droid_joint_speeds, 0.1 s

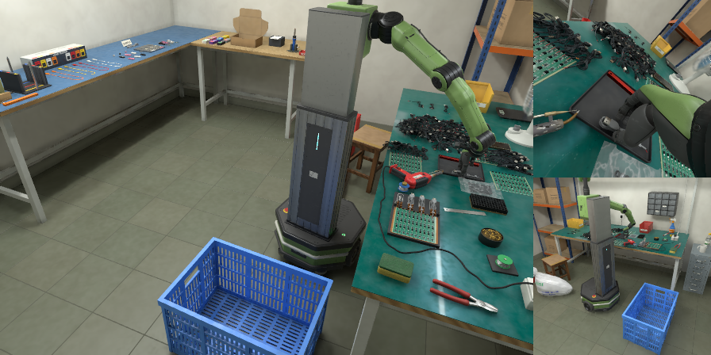R joints -58 58 43 54 46, 19 -618 786, 0 -4 -100, 98 22 -1, 19, tips 15 29 125, 24 63 126, 6 63 125, -10 40 66. Torso joints 767. Base. Camera -1608 -639 1594, 71 45 -54, 56 -83 4

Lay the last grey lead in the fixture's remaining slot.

[-0.02, 0.02, 0.03, -0.03, 0.02, 0.84, 0.000, 0.000, 0.000, 0.000, 0.000, 0.000, 0.000, 0.000, 0.000, 0.000, 0.000, 0.000, -0.002, 0.000, 0.000, 0.00]
